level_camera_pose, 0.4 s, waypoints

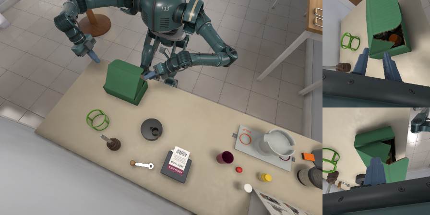R -335 630 559, 34 93 -15, 42 0 91, 0. L -57 652 469, -79 61 -4, 51 70 50, 30. Base. Camera 1612, 1 91 41, 100 -1 0
R416657390534593485542500591000 L486663367421561496551570550030 B500500500

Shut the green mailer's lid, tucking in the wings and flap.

R416658390534593485542500591000 L488666372403525504525596509030
